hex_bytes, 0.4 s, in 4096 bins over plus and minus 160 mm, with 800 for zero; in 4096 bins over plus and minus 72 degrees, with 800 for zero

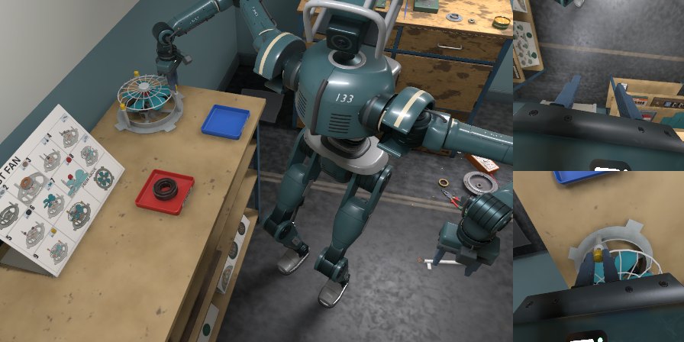R -323 932 1250, 0 100 0, -26 0 -96, 16. L 439 869 468, 0 100 0, 92 0 -40, 60. Base. Camera 1065, -1 75 66, 100 2 0

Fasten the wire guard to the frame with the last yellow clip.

7FF7F8871800800800FF2800800800800800800745800800800
